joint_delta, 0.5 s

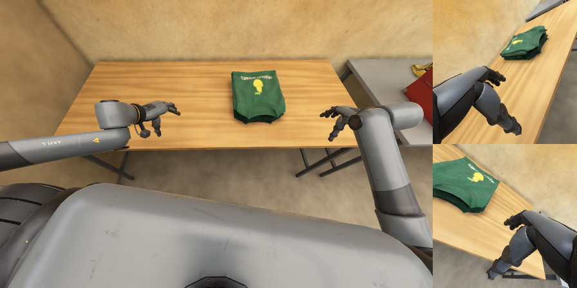R joints -2 45 3 116 39 -72 16, 532 -398 193, 0 1 -100, 100 1 0, 96, tips 17 -13 122, 29 106 123, 6 107 125, -18 107 121. L joints -27 96 -11 138 21 -26 59, 439 266 201, 13 -5 -99, -91 38 -14, 96, tips 17 13 122, 29 -106 123, 6 -107 125, -18 -107 121. Torso joints 755. Base. Head 9 62. Camera 116 10 690, 46 7 -88, 16 -99 0

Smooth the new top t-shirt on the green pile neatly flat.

R502500499498500499500500t500500500i500500500m500500500r500499500 L506501495499503500499500t500500500i500501500m500500500 B500500500
